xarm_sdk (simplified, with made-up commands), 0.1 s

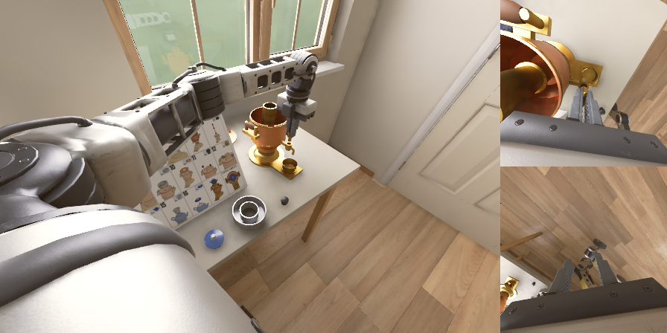R 320 -320 364, 0 0 -100, -73 -68 0, 42. L 594 288 167, 1 -1 -100, -12 -99 1, 6. Base. Head 40 45. Camera 102 53 526, 54 46 -70, 65 -76 0
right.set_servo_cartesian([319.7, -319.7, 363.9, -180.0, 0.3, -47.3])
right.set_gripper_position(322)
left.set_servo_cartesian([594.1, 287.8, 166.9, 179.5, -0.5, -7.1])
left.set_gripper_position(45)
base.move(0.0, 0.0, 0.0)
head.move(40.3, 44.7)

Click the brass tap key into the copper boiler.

left.set_servo_cartesian([594.5, 288.2, 161.3, 179.6, -0.5, -7.1])
left.set_gripper_position(0)
base.move(0.2, -0.1, 0.0)
